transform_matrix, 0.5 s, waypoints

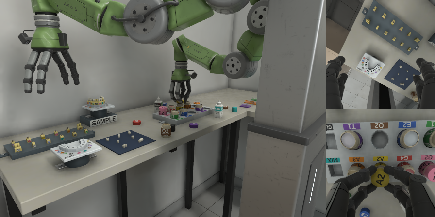R 431 -223 71, 0 0 -100, 0 100 0, 11, tips 19 -14 146, 18 13 146, -18 14 146, -18 -16 146. L 402 352 207, -1 0 -100, 52 -85 0, 126, tips 18 74 147, 18 -74 147, -18 -74 147, -18 74 147. Base. Camera -251 579 304, 68 -69 -26, -71 -71 1
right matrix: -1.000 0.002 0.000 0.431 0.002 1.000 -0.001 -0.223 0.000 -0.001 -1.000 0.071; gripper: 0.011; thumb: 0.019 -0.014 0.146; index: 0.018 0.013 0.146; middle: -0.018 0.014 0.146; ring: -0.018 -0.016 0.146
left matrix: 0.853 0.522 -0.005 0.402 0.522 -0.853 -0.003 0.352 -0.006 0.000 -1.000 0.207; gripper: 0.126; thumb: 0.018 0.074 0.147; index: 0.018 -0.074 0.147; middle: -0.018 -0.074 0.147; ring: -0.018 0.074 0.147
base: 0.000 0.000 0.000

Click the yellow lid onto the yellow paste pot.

right matrix: -1.000 0.002 0.001 0.431 0.002 1.000 -0.001 -0.223 -0.001 -0.001 -1.000 0.057; gripper: 0.000; thumb: 0.018 -0.010 0.144; index: 0.018 0.006 0.143; middle: -0.018 0.007 0.143; ring: -0.018 -0.008 0.143
